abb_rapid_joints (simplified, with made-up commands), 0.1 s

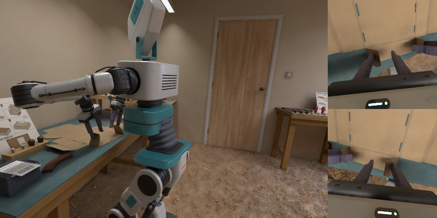R joints 69 49 -83 119 82 -70 64, 375 -99 67, -2 35 -94, 5 -93 -35, 60. L joints 75 43 -91 121 79 -66 80, 365 61 67, 2 -35 -94, 5 -94 35, 60. Torso joints 312. Base. Camera -419 777 434, 43 -88 -20, -89 -45 5
T_ROB_R: MoveAbsJ [69.1,49.2,-83.0,119.0,82.4,-70.0,64.3], v10, fine, tool0;
T_ROB_R: g_MoveTo 60.1;
T_ROB_L: MoveAbsJ [75.4,43.3,-91.2,120.9,78.5,-65.7,80.4], v10, fine, tool0;
T_ROB_L: g_MoveTo 59.7;
Set_torso [312.0];
Set_base [0.0,0.0,0.0];

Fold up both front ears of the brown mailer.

T_ROB_R: MoveAbsJ [64.6,50.1,-83.7,116.9,82.7,-61.2,59.6], v200, fine, tool0;
T_ROB_R: g_MoveTo 59.5;
T_ROB_L: MoveAbsJ [69.8,44.6,-91.2,119.3,75.9,-56.9,76.9], v300, fine, tool0;
T_ROB_L: g_MoveTo 59.6;
Set_base [-0.1,0.0,0.0];
